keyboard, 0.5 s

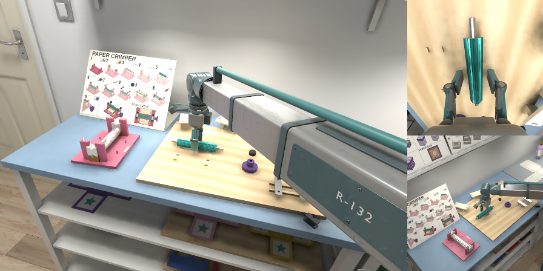R -1 489 753, 0 100 0, 23 0 97, 51. Base. Camera 529, 3 52 85, 100 -5 0

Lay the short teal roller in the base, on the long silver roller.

> x40
